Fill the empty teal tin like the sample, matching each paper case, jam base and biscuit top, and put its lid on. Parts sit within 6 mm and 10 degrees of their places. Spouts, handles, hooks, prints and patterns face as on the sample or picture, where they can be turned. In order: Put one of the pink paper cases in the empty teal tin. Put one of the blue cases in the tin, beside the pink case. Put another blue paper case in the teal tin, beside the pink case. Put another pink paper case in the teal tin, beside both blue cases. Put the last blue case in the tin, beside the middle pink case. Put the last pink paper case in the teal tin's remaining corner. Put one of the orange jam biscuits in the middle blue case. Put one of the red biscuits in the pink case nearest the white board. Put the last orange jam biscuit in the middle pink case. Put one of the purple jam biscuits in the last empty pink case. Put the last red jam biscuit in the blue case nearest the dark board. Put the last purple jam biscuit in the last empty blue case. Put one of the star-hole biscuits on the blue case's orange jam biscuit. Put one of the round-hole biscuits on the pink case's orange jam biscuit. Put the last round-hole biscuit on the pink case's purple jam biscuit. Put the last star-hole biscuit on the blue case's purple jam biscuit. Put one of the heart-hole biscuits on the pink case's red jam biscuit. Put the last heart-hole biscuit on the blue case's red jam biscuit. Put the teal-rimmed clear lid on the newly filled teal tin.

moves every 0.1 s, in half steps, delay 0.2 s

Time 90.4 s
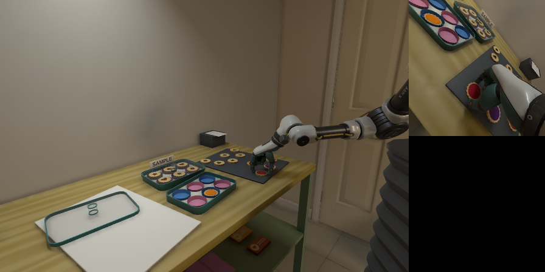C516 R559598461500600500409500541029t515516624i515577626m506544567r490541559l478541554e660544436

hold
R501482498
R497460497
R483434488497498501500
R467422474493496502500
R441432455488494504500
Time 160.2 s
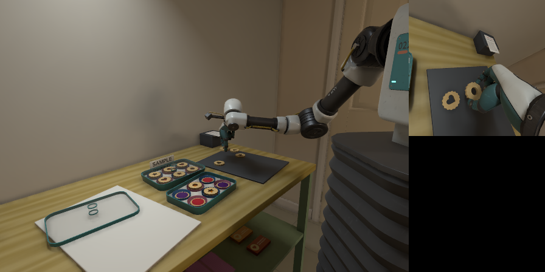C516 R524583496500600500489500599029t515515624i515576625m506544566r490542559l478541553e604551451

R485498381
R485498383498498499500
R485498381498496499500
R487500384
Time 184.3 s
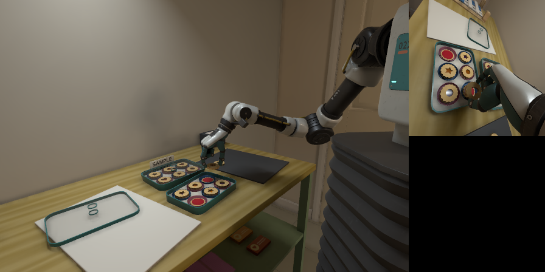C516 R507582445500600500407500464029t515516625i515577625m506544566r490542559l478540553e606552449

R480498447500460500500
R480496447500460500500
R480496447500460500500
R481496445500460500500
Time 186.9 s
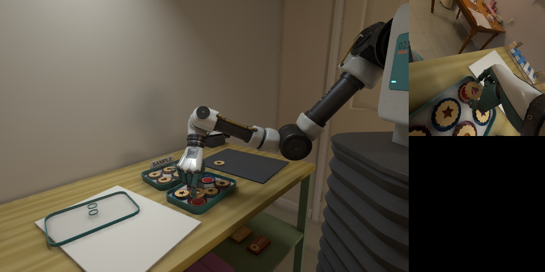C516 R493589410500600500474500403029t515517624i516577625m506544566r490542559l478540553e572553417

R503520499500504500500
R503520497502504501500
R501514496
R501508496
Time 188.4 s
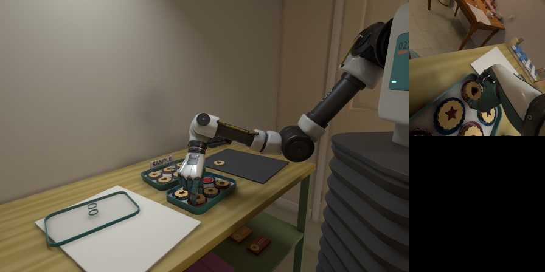C516 R493595410500600500471500404031t515515624i515579626m506544566r490542559l478540553e573554417

Ri500502500m500500506r500500504l501498503
R501496498t500499500m500500505l501499503
R501486498m500500503r500500502
R501472498m500500502r500500502l500500502
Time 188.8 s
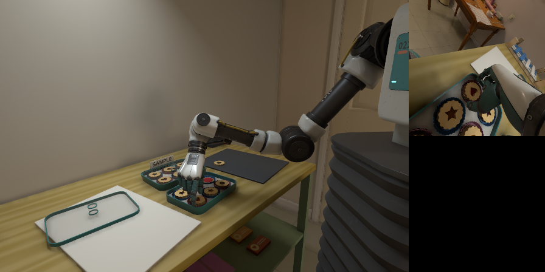C516 R493595410500600500471500404039t515510624i515583626m506544571r490541562l479539556e573554417

R504450501500502500500l500500502
R506428506500504500500r500500502
R509418522500510500500r500499501
R514424541500520500500
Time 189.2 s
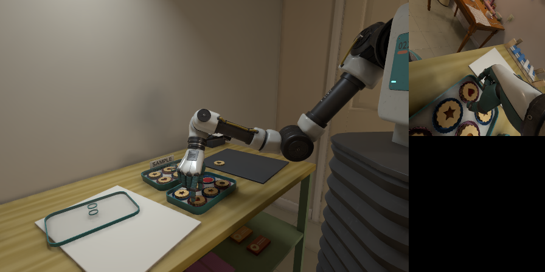C516 R493588410500600500470500404039t515510624i515583626m506544574r490541564l479539559e573554418

R519444557500530500500r500499501
R522466567498534499500
R523484569498534499500
R522492565500532500500
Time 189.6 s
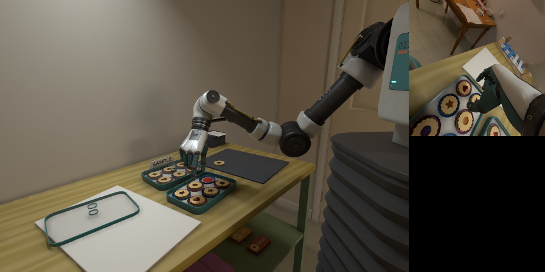C516 R496575420500600500456500410039t515510624i515583626m506544574r490540566l479539559e578553431

R518496553500528500500
R513496536500520500500
R508498520500512500500
hold
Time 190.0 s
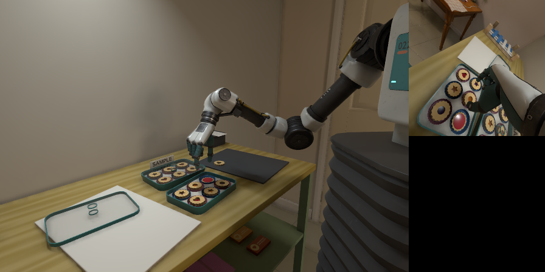C516 R500574433500600500437500422039t515510624i515583626m506544574r490540566l479539559e587551443

hold
R501496498
hold
hold
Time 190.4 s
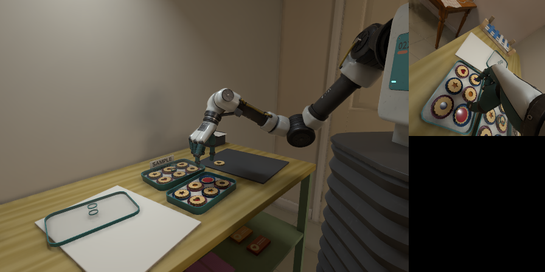C516 R500574434500600500435500424039t515510624i515583626m506544574r490540566l479539559e588551444

B504504497
B510513493
B517522488
B523530483
B529537479
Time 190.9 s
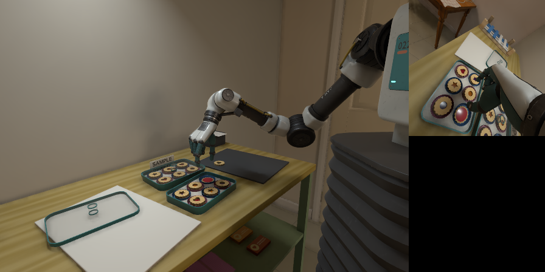C516 R499574434500600499434499425039t515510624i515583626m506544574r490540566l479539559e586551439

B534543475
B537547473
B540550471
B541551470
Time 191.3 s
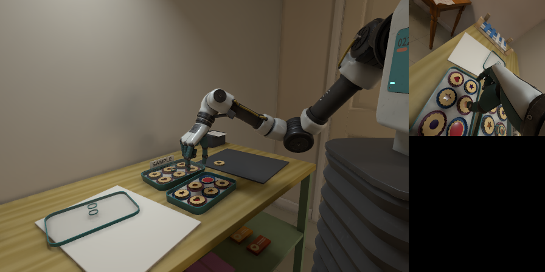C516 R490573424500600500429500430039t515510624i515583626m506544574r490540566l479539559e576551424

B541551470
B539549471
B536546473
B533541476
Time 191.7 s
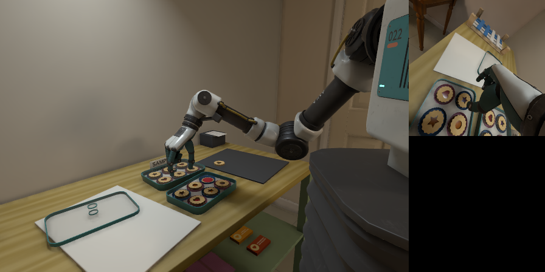C516 R477574414500600500423500437039t515510624i515583626m506544574r490540566l479539559e564551407

B528536479
B522528483
B516520488
B509512494
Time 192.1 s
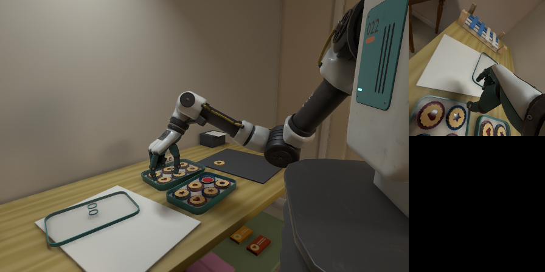C516 R467574408500600500418500442039t515510624i515583626m506544574r490540566l479539559e554550395

hold
hold
hold
hold
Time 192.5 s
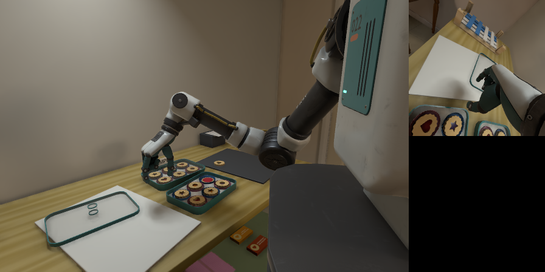C516 R464574406500600500417500444039t515510624i515583626m506544574r490540566l479539559e553550393

hold
hold
hold
hold
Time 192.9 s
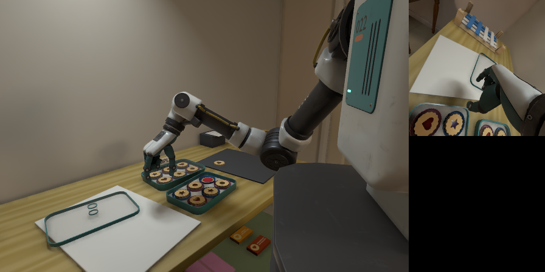C516 R465574406500600500417500444039t515510624i515583626m506544574r490540566l479539559e552551392

hold
R511498512500506500500i500501500
R520500528500514500500
R533502551500526500500
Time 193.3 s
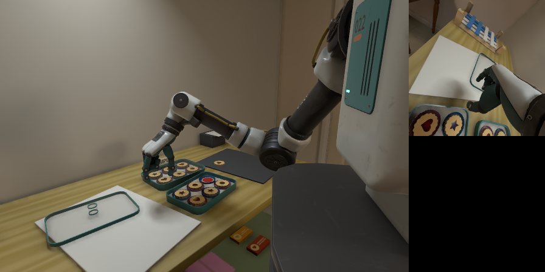C516 R465574406500600500417500444039t515510624i515583626m506544574r490540566l479539559e553550393

R544504570500534500500
R553504581500540500500
R554506584502540501500
R554506584502540501500
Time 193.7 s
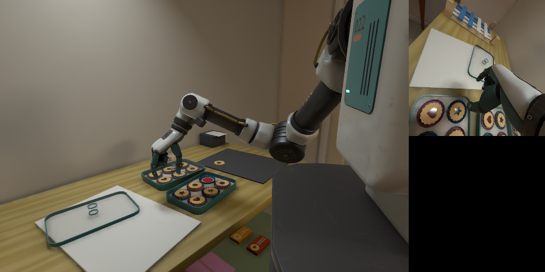C516 R472575418500600499408500461039t515510624i515584626m506544574r490540566l479539559e567544403

R554506584500542500500
R553506586500542500500
R553506586500542500500
R553506586502540501500
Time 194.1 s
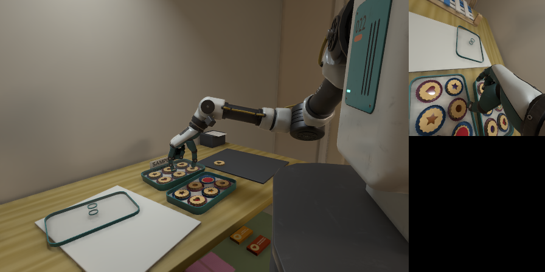C516 R483577436500600499401500490039t515510624i515584626m506544574r490540566l479539559e583530413

R551506585502540501500
R551506585500540500500
R553506586500542500500
R554504584503542499500
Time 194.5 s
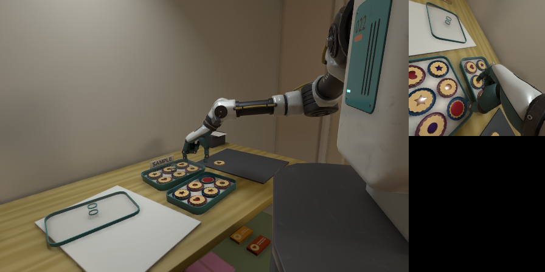C516 R494579455499600500402500519039t515510624i515584626m506544574r490540566l479539559e591515419

R554504584503542499500
R551506585500542500500
R551508585500540500500
R552518583501540498500
